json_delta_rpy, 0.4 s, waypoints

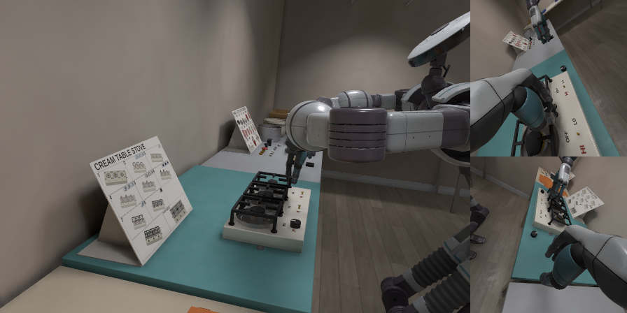R 512 -441 143, 0 -1 -100, 34 94 -1, 41, tips 21 27 153, 30 89 155, 6 89 154. L 555 26 146, 2 1 -100, -20 98 0, 24, tips 22 -37 152, 30 -81 154, 5 -80 154. Base. Camera 480 1356 532, 22 -95 -24, -97 -24 8

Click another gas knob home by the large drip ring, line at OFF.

{"right": {"position": {"x": 0.3, "y": -0.2, "z": -0.2}, "rotation": {"roll": -0.1, "pitch": 0.1, "yaw": 0.0}, "thumb": {"thumb_x": -0.1, "thumb_y": 0.1, "thumb_z": 0.0}, "index": {"index_x": -0.4, "index_y": 0.5, "index_z": -0.8}, "middle": {"middle_x": 0.1, "middle_y": 0.4, "middle_z": 0.0}}, "left": {"position": {"x": -36.2, "y": 49.1, "z": -42.3}, "rotation": {"roll": 0.1, "pitch": 1.4, "yaw": -20.8}, "grip": 0.07, "thumb": {"thumb_x": 3.0, "thumb_y": -28.1, "thumb_z": -10.0}, "index": {"index_x": -0.8, "index_y": 20.2, "index_z": -6.4}, "middle": {"middle_x": 0.8, "middle_y": 10.9, "middle_z": -4.0}}, "base": {"forward": 0.0, "left": 0.1, "turn_left": 0.0}}
